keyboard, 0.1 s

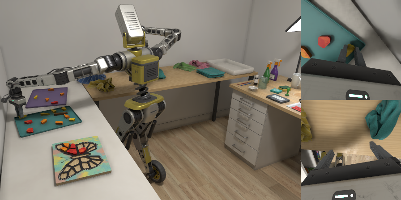R -70 492 2159, 0 100 0, 70 0 72, 110. L -802 713 1406, -1 100 0, -83 -1 56, 22. Base. Camera 750, 1 39 92, 100 -1 0

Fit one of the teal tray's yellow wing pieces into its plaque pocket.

L> d7 r8 s5 e2 x5
